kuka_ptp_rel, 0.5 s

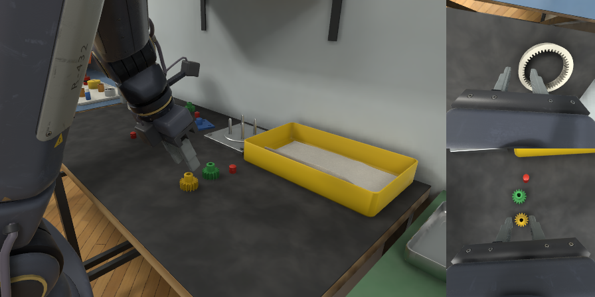R joints 0 15 39 126 -58 49 -104, 386 -86 881, 42 -1 -91, -1 -100 0, 34. L joints 33 46 33 53 -43 85 -96, 573 438 861, 0 0 -100, 100 0 0, 40. Torso joints 388. Base. Camera 60 -515 1144, 64 65 -41, 71 -71 -1

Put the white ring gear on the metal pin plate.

R: PTP_REL {A1 0.25, A2 -0.09, A3 -0.11, A4 0.07, A5 -0.03, A6 -0.22, A7 -0.25}
L: PTP_REL {A1 -0.15, A2 -0.04, A3 -0.04, A4 0.12, A5 0.03, A6 -0.01, A7 0.19}
